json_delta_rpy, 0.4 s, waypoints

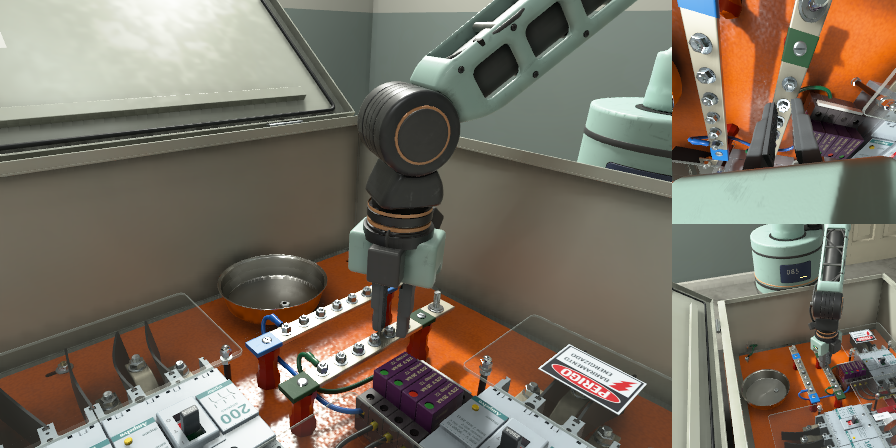R 717 -59 693, -1 0 -100, -43 90 0, 15. Camera 1042 218 1005, -61 -69 -39, -76 65 2

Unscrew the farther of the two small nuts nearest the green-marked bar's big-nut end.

{"arm": {"position": {"x": 0.1, "y": -0.1, "z": -1.7}, "rotation": {"roll": -0.1, "pitch": 0.0, "yaw": 11.6}, "grip": 0.09}}
